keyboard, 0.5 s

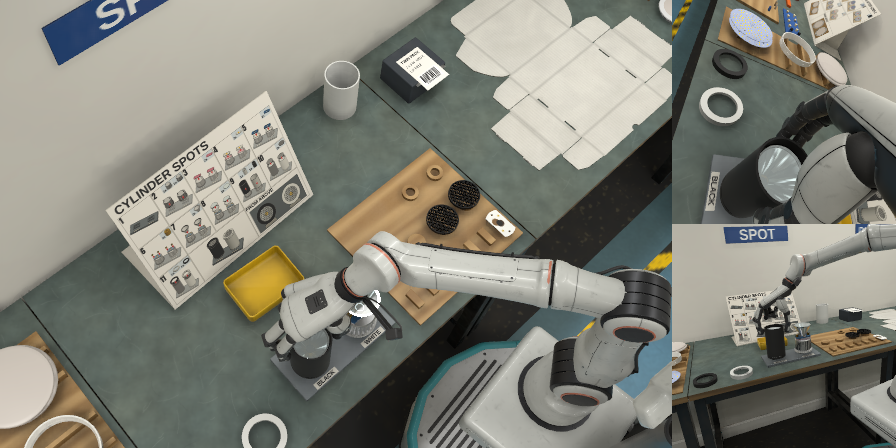R 11 1425 455, 0 100 1, -95 1 -31, 88, tips 21 12 177, 34 121 178, 9 121 178, -14 57 94, -30 56 84. Base. Camera 1566, 4 89 45, 100 -4 0

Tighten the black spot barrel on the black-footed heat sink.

> s1 q38 x1
